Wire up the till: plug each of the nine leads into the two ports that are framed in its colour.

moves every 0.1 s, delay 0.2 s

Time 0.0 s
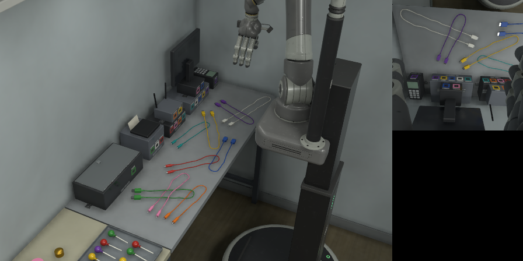C537 R562790786500600500457500410152t500408676i530590678m500590678r470590678e593674704

hold
Ri500503499r500503499
Ri500513494r500513494
Ri500520490r500520490
Ri500527483r500527483
Ri500521485r500521485
Ri500513490r500513490
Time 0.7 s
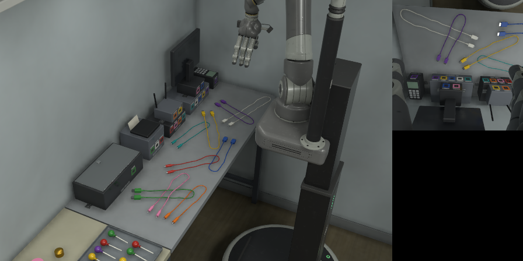C537 R562790786500600500457500410152t500408676i530606671m500590678r470606671e593674704

Ri500507494r500507494
hold
Rt500501500m500499500
R499500497t500509500m500491500
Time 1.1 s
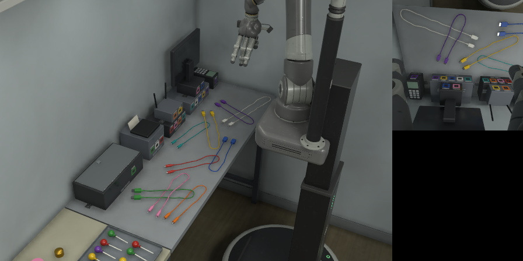C537 R562790786500600500457500410152t500407676i530624658m500590678r470624658e593674704

R496499494t500512500m500488500
R492497487500499500500t500511499m500489499
R488496480500498501500t500509499m500490499
R484496473501497501500t500507500m500489500
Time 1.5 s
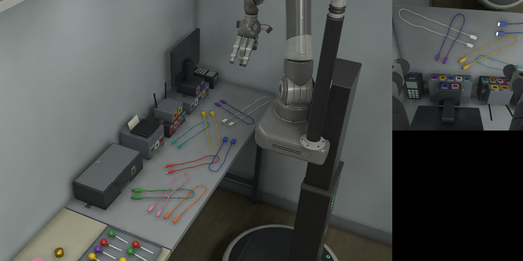C537 R561789784500600500457500410139t500417676i530625657m500579679r470625657e593674703

R480495467501496501500t500507500m500488500
R477494463500496501500t500507500m500488500
R476493461500496501500t500507500m500488500
R476493460500496501500t500508500m500488500
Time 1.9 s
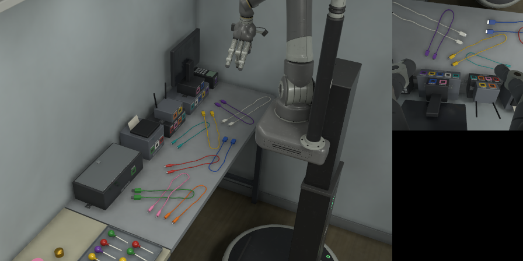C537 R553787771499600501462501408116t500426676i530625657m500565678r470625657e592671694

R476493459500496502500t500508499m500488500
R476494460500496502500t500509500m500488497
R476494460499496502500t500509500m500488491
R476494461499496501500t500510500m500487484
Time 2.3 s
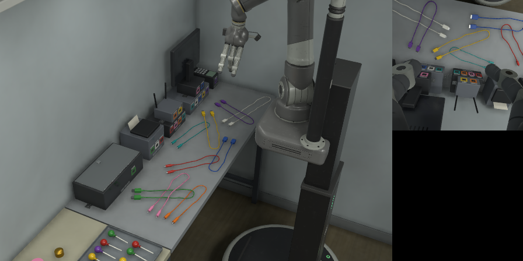C537 R542784754496600502467501406093t500435676i530625657m500551678r470625657e591668681

R476493461500496501500t500510500m500488486
R476493460500496502500t500510500m500489492
R476494460499496502500t500511494m500490497
R476494460499496501500t500512489m500494499
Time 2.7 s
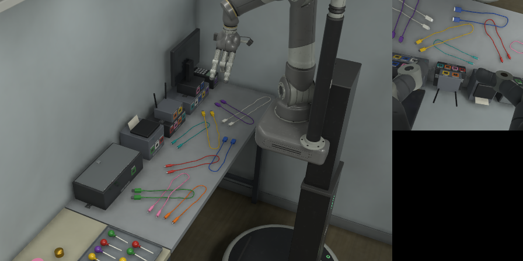C537 R532782736495600502473501404065t500445676i530625657m500533662r470625657e591666669

R476494461500496501500t500511485m500494499
R476493460500496502500t500513487
R477493460499496502500t500510492m500497500e502501483
R476494461499496502500t500508496
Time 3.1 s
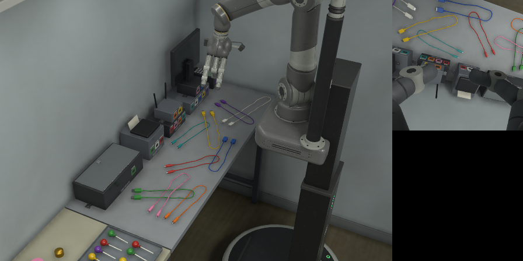C537 R521779719493600503479501402041t500461664i530625657m500525660r470625657e593666660

R476494461500496502500t500505499
R476494461500495502500t500505501
R477494462499496502500t500504500m500498499
R480494467499497501500t500506498i500496504m500492496r500496504
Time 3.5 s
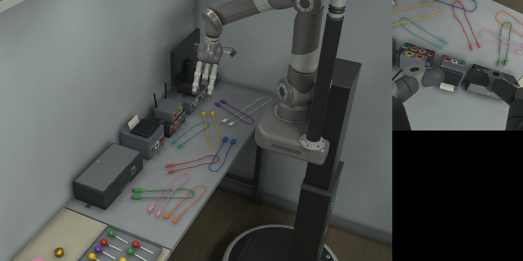C537 R510776701490599503485501401029t500471657i530625657m500523660r470625657e594667653

R483495473499497501500t500501499i500499501m500497499r500499501
R488497480499497501500t500505498i500495504m500493497r500495504
R492498487t500500501i500501499m500505502r500501499
R495499493i500505496r500505496
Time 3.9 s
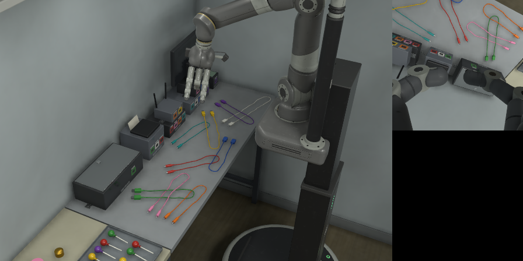C537 R502774688489599501489500401020t500475657i530623659m500518658r470623659e595667653

Ri500503497r500503497
Ri500503497m500502501r500503497
Ri500502498r500502498
hold
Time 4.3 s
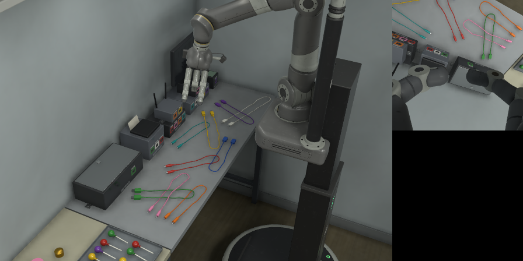C537 R500773685488599501490500400024t500475657i530622659m500522660r470622659e594667654

hold
hold
B500500496
B500500490
B500500482
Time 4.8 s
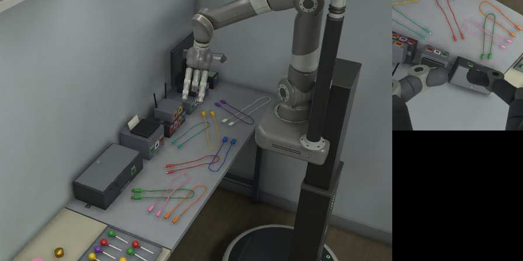C537 R500773685488599501490500400024t500475657i530624657m500522660r470624657e594667654

B500500476
B500500469
B500500463
B500500457
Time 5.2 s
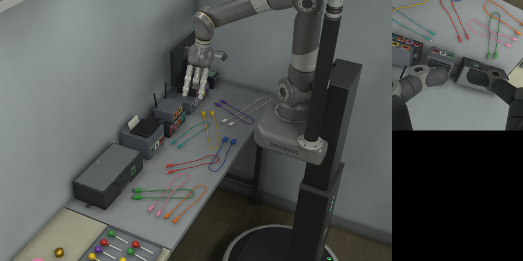C537 R502773691488599502484500401024t500475657i530624657m500522660r470624657e594667654

B500500452
R501500501 B500500446
B500500441
B500500436
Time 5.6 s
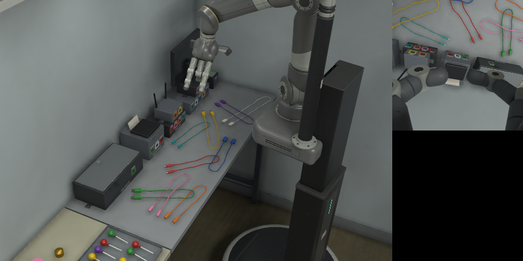C537 R508773706489599503471500404024t500475657i530624657m500522660r470624657e594667657

B500500432
B500500429
B500500425
B500500422
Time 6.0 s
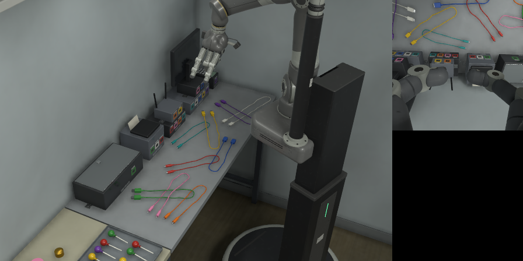C537 R519773726489599505453500412024t500475657i530624657m500522660r470624657e594667660

B500500420
B500500419
B500500417
B500500416
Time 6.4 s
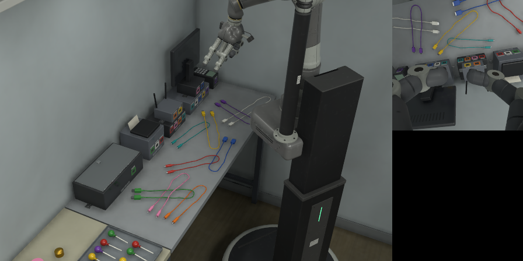C537 R538773745491599508433500426024t500475657i530624657m500522660r470624657e595667664

B500500416
B500500417
B500500418
B500500419
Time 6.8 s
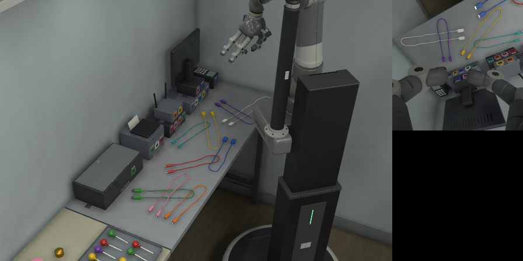C537 R563773761493599510416500445024t500475657i530624657m500522660r470624657e597667667

B500500421
B500500424
B500500427
B500500431
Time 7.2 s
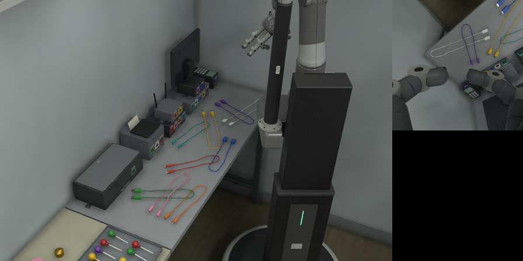C537 R589774769496599511406500467024t500475657i530624657m500522660r470624657e599667670

B500500436
B500500440
B500500445
B500500450
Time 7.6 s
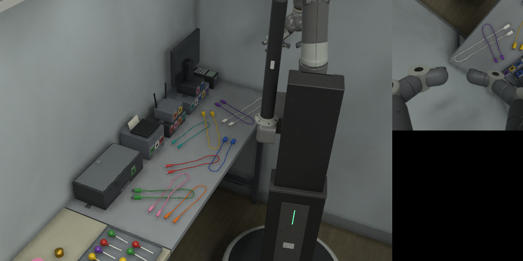C537 R613774771498599512401500487024t500475657i530624657m500522660r470624657e602667672

B500500456
B500500461
B500500468
R499499500 B500500474
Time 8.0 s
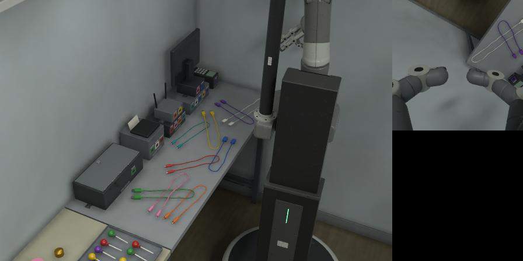C537 R629773770500599512400500502024t500475657i530624657m500522660r470624657e605667674

B500500481
B500500488
B500500495
B507500499
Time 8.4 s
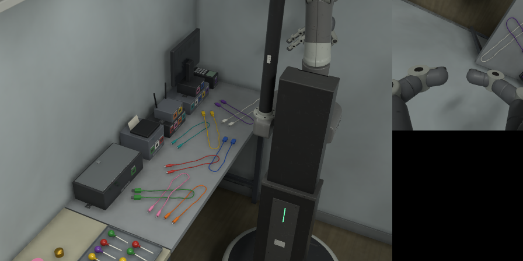C537 R637773768501599512400500509024t500475657i530624657m500522660r470624657e606667674

B522500500
B537500500
R502502505 B546500500
R501501502500500500500 B546500500
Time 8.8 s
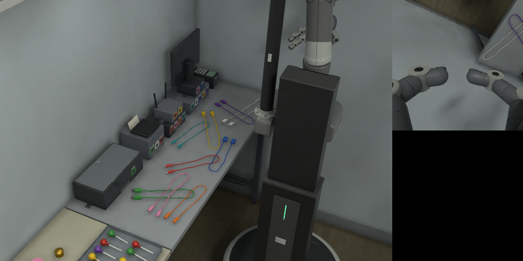C537 R640773772501599512401500510024t500475657i530624657m500522660r470624657e607667677

B538500500
B524500499
B509500501
R499499498 B500500506
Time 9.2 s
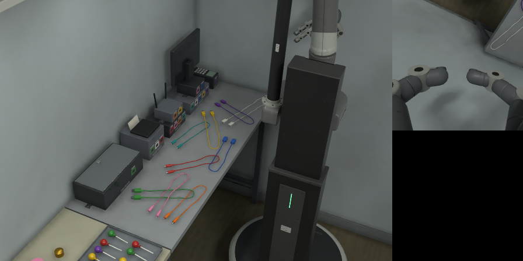C537 R648774790501599512401500510024t500475657i530624657m500522660r470624657e615667694

B499500515
B500500524
R500501502 B500500532
B500500539
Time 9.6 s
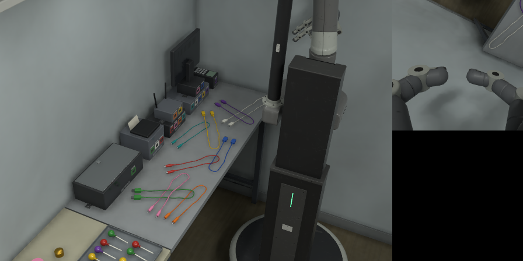C537 R645773791501599512400500507024t500475657i530624657m500522660r470624657e616667696

B500500547
B500500554
B500500560
R499500500 B500500565
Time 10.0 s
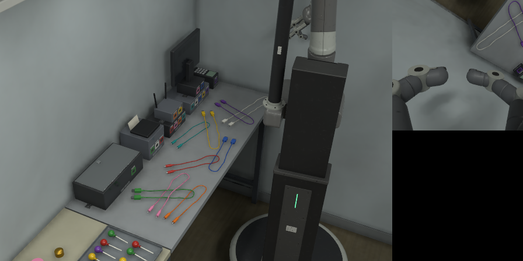C537 R631773793499599512400500494024t500475657i530624657m500522660r470624657e615667696

R499500499500499500500 B500500570
B500500574
B500500577
B500500580
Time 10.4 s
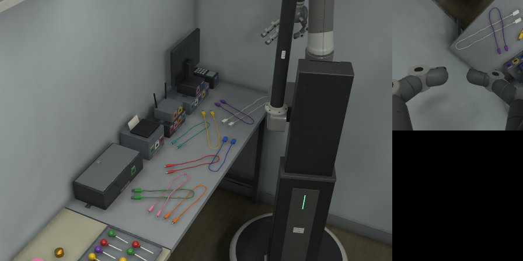C537 R608773793497599512404500473024t500475657i530624657m500522660r470624657e612667694

B500500581
B500500582
B500500581
B500500580
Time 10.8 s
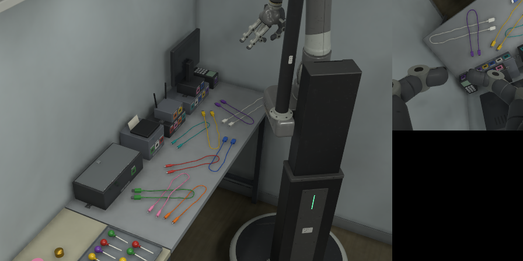C537 R581773786494599511413500451024t500475657i530624657m500522660r470624657e609667691

B500500578
B500500575
B500500570
B500500565
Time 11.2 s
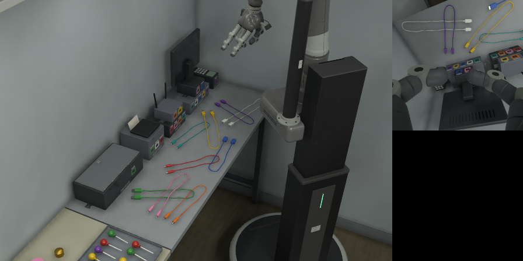C537 R556773773492599509427500431024t500475657i530624657m500522660r470624657e607667688

B500500560
B500500554
B500500547
B500500540
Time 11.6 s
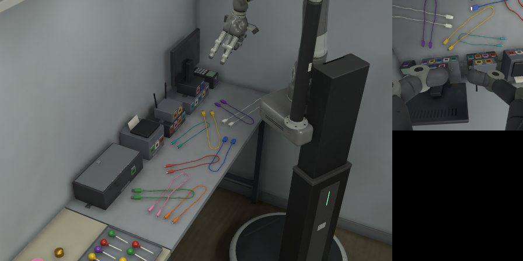C537 R540773759490599507442500418024t500475657i530624657m500522660r470624657e605667685

B500500532
B500500524
R501500501 B500500515
R501500502500501500500 B500500507
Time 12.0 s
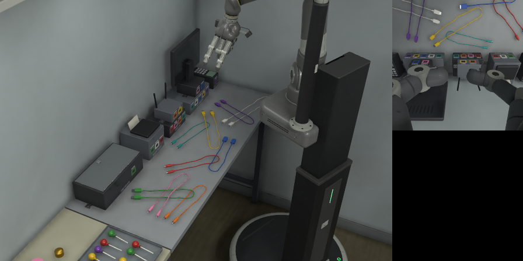C537 R531773749489599506452500412024t500475657i530624657m500522660r470624657e605667683

hold
hold
hold
R501506504
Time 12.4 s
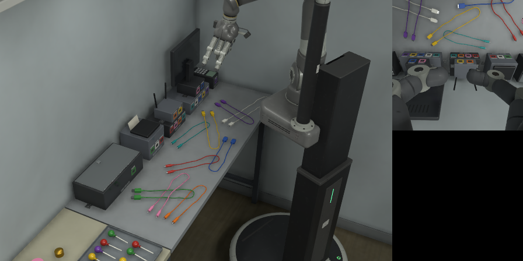C537 R530773748489599506453500412024t500475657i530624657m500522660r470624657e605667682

R502514510500501500500
R503525519500503500500
R505534527500504500500
R506541531500504500500
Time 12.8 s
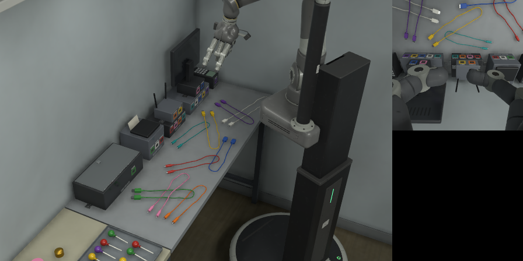C537 R531778751490599506452500412024t500475657i530624657m500522660r470624657e605666686

R506545533500504500500
R506547534500505500500
R506547535501505500500
R506547535501505500500
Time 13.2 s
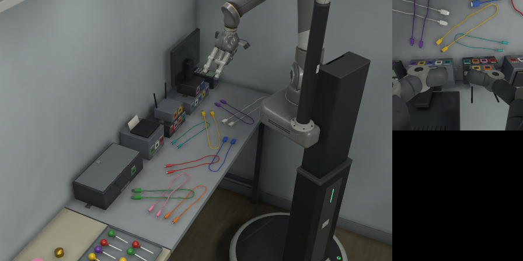C537 R533796765491599506446500416024t500475657i530624657m500522660r470624657e603668709

R506546534501504500500
R506546534501504500500
R506547534501505500500
R506547535501505501500
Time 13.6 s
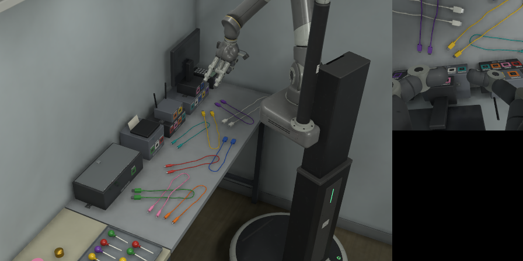C537 R536817780492599506440500420024t500475657i530624657m500522660r470624657e599676733

R507546535501505501500
R507546535501505500500
R507546535501505500500
R506546535501505500500
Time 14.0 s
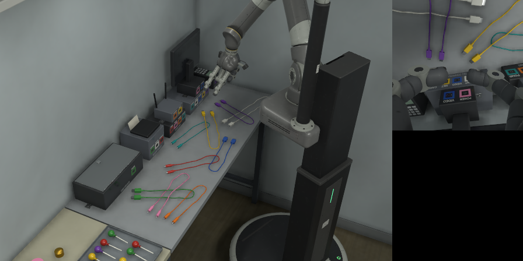C537 R539837795492599506434499425024t500475657i530624657m500522660r470624657e594689752

R506546535501504500500
R506543533501504500500
R506538529501504500500
R504528521501503500500
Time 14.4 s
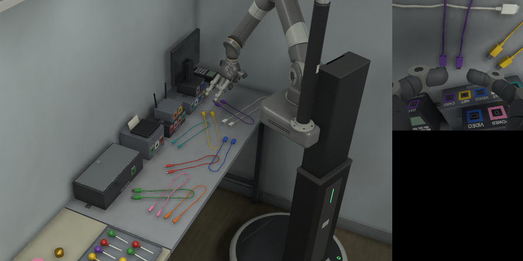C537 R541858810493600507429499429024t500475657i530624657m500522660r470624657e590705767

R503517514
R501507507
hold
hold
